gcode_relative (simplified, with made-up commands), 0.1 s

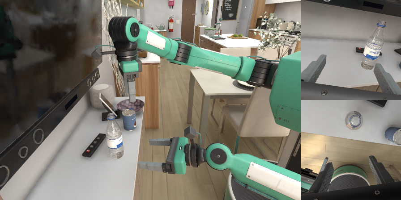R 697 -404 970, -1 -1 -100, -33 -95 2, 70. L 729 -261 822, 58 -79 -17, -81 -59 -1, 95. Camera 968 92 1214, -53 -73 -44, -80 60 -3

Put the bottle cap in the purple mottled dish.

M2
